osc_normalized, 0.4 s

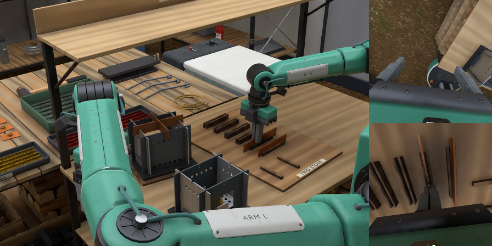R 579 -309 38, 1 1 -100, -98 21 0, 2. L 579 348 226, 0 0 -100, 0 -100 0, 110. Base. Camera -44 914 820, 53 -71 -47, -81 -59 -2

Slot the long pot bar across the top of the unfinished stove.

[-0.001, -0.004, 0.116, 0.000, 0.000, 0.000, 1.00, 0.000, 0.000, 0.000, 0.000, 0.000, 0.000, -1.00, 0.000, 0.000, 0.000]
